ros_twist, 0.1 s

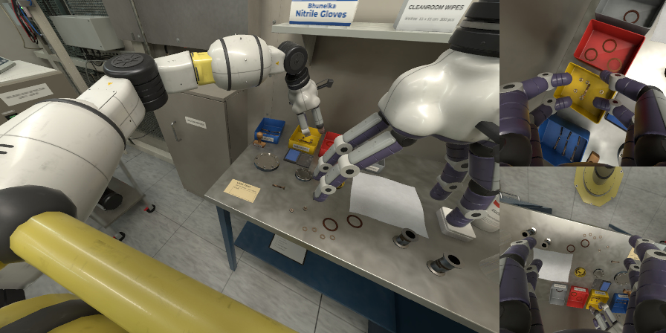R 449 -129 264, 0 0 -100, -15 99 0, 202, tips 29 -117 235, 29 116 235, -29 116 235, -29 -116 235. L 951 33 115, 36 -37 -86, -91 -35 -23, 57, tips 29 49 232, 29 -34 211, -29 -36 214, -29 36 213. Camera 147 31 538, 68 27 -68, 37 -93 0

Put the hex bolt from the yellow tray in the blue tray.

right_twist: {linear: {x: 0.000, y: 0.000, z: 0.000}, angular: {x: 0.00, y: 0.00, z: 0.00}}
right_gripper: {position: 0.202}
right_thumb: {thumb_x: 0.000, thumb_y: 0.000, thumb_z: 0.000}
right_index: {index_x: 0.000, index_y: 0.000, index_z: 0.000}
right_middle: {middle_x: 0.000, middle_y: 0.000, middle_z: 0.000}
right_ring: {ring_x: 0.000, ring_y: 0.000, ring_z: 0.000}
left_twist: {linear: {x: 0.013, y: -0.006, z: -0.039}, angular: {x: 0.08, y: -0.03, z: -0.60}}
left_gripper: {position: 0.038}
left_thumb: {thumb_x: 0.000, thumb_y: -0.042, thumb_z: -0.058}
left_index: {index_x: 0.000, index_y: 0.036, index_z: 0.002}
left_middle: {middle_x: 0.000, middle_y: 0.032, middle_z: 0.001}
left_ring: {ring_x: 0.000, ring_y: -0.037, ring_z: 0.000}
